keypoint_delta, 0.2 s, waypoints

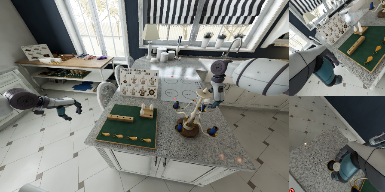R 461 469 519, -6 91 42, 13 43 -90, 43, tips 22 26 153, 30 89 154, 6 89 154. L -462 497 409, 0 100 0, -47 0 -89, 40, tips 22 -28 153, 30 -89 155, 6 -88 155. Base. Head 13 40. Camera 696, 0 64 77, 100 0 0

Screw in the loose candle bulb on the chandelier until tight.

R500500500501504494499497508t500506500i500496500m500495500 L500500500498500496502500504t500500500i500500500m500500500 B500500500 E499500
